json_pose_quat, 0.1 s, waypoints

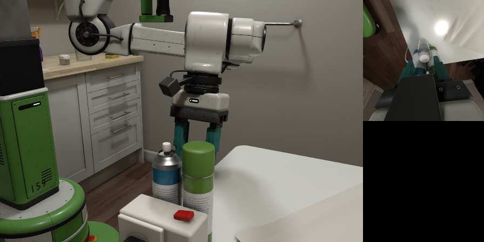R 767 -215 139, 0 -18 -98, 100 0 0, 52. Camera 1019 -712 388, -47 83 -30, 87 49 0
{"arm": {"position": [0.767, -0.215, 0.139], "rotation": [0.062, 0.704, 0.705, -0.063], "gripper": 0.052}}

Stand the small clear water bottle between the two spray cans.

{"arm": {"position": [0.759, -0.211, 0.188], "rotation": [0.060, 0.706, 0.703, -0.061], "gripper": 0.092}}
